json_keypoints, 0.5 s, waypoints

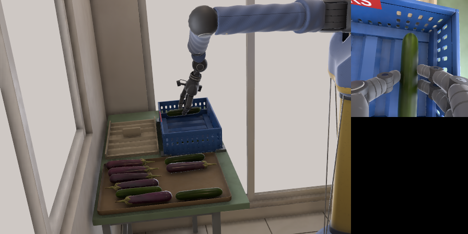R 19 -933 940, 0 -37 -93, -91 -39 16, 29, tips 0 -28 176, 15 22 178, -15 25 178. Base. Camera 2005 -266 1765, -87 -31 -38, -31 95 -7
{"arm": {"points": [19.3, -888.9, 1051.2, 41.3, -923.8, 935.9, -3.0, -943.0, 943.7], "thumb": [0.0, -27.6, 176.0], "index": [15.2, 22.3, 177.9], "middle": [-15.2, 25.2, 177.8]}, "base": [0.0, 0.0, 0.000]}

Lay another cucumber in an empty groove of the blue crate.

{"arm": {"points": [11.0, -883.5, 1022.0, 28.0, -925.7, 909.7, -2.9, -938.6, 915.0], "thumb": [0.0, -20.9, 174.2], "index": [15.2, 16.3, 175.7], "middle": [-15.2, 20.3, 176.0]}, "base": [0.0, 0.1, 0.000]}
